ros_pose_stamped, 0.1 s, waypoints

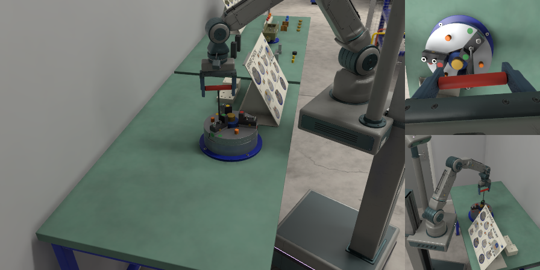R 376 447 1086, 1 -1 -100, 76 64 0, 95. Base. Camera -357 1366 1679, 56 -62 -55, -76 -65 -4
pose: {position: {x: 0.3760, y: 0.4474, z: 1.0856}, orientation: {x: 0.422, y: 0.907, z: -0.004, w: 0.008}}
gripper: {position: 0.0951}
base: {forward: 0.0000, left: 0.0000, turn_left: 0.000}

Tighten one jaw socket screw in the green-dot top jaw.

pose: {position: {x: 0.3757, y: 0.4490, z: 1.0859}, orientation: {x: 0.194, y: 0.981, z: -0.002, w: 0.009}}
gripper: {position: 0.0852}
base: {forward: 0.0000, left: 0.0001, turn_left: 0.000}
